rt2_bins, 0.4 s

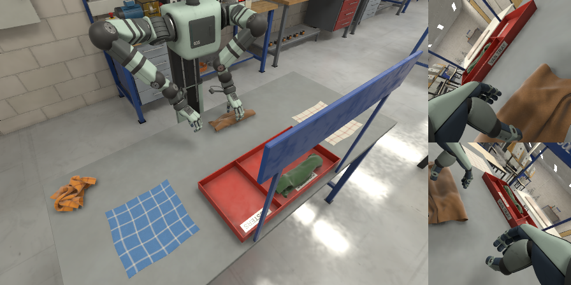R 399 -232 91, -3 6 -100, 92 40 -1, 21, tips 13 23 104, 17 56 105, 3 56 106, -11 56 102. L 391 1 47, -1 0 -100, -100 0 1, 69, tips 12 2 105, 18 -81 106, 3 -80 105, -10 -81 102. Base. Camera 1082 -582 770, -58 39 -72, 57 82 -1

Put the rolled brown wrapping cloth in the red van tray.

0 128 128 128 128 128 128 189 128 128 128 128 128 128 128 128 128 128 128 128 128 128 126 128 128 128 36 128 128 128 128 128 128 128 128 128 128 128 128 128 128 128
